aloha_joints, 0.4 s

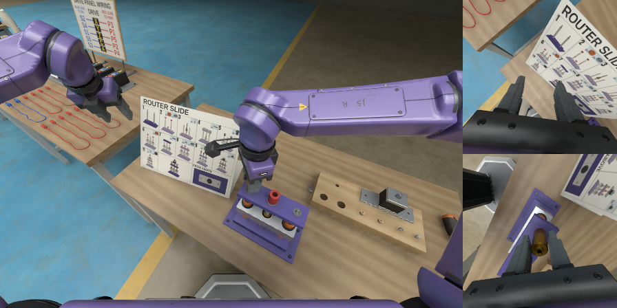R joints 131 31 71 119 95 94 -53, 363 -51 244, 0 -1 -100, 97 23 -1, 31. L joints 148 57 46 101 77 94 16, 545 331 315, 34 6 -94, 18 -98 0, 51. Torso joints 685. Base. Head 0 50. Camera 127 0 637, 64 0 -77, 0 -100 0
[2.579, 0.992, 0.806, 1.758, 1.338, 1.639, 0.278, 0.54, 2.288, 0.532, 1.243, 2.073, 1.659, 1.635, -0.918, 0.33, 0.685, 0.000, 0.000, 0.000, -0.001, 0.872]

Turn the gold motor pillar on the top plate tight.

[2.579, 0.992, 0.806, 1.758, 1.338, 1.639, 0.277, 0.54, 2.265, 0.545, 1.266, 2.079, 1.630, 1.652, -2.032, 0.33, 0.685, 0.000, 0.000, 0.000, -0.001, 0.872]
